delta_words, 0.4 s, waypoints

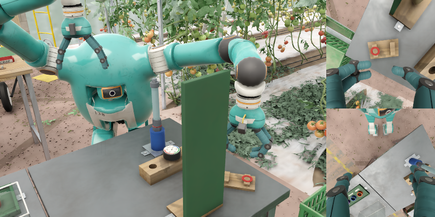R -268 252 902, 0 100 0, 100 0 -1, 126, tips 0 -75 146, 12 74 147, -12 74 147. L 203 456 674, 1 100 1, -89 0 45, 40, tips 0 31 133, 12 -26 130, -12 -26 130. Base. Camera 542, -2 42 91, 100 4 0

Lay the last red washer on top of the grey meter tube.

R right 0 L right 7 down 36 near 25 tipnear 1 ccw 5 close 1t500498497i500500500m500500500 B500500500
